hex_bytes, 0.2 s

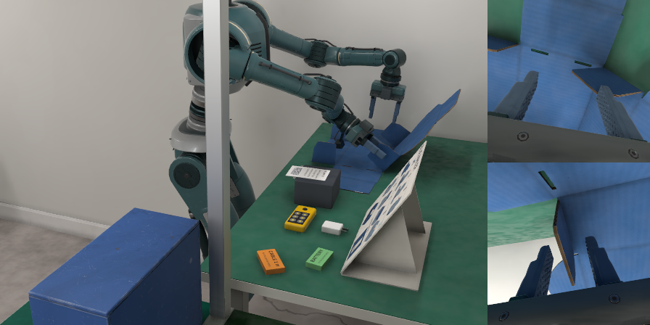R 444 686 1716, 74 50 -46, 49 7 87, 40. L 486 641 1940, -9 100 4, 92 10 -38, 70. Base. Camera 753, 0 39 92, 100 0 0

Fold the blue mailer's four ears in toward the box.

7F88007D0800800800A2C8008008008008008005C2800800800
